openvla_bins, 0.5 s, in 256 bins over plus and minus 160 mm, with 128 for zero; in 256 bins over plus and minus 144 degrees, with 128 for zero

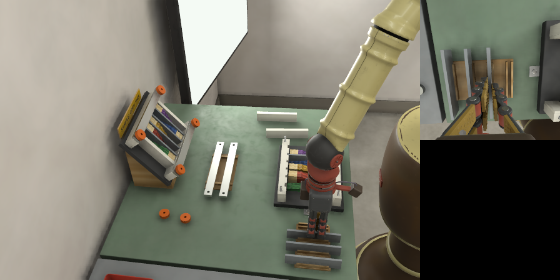R 277 234 1187, 8 75 65, 18 -65 73, 5. Base. Camera 1022, -8 -76 -65

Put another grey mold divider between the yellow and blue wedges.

127 121 122 128 128 128 1 128 128 128
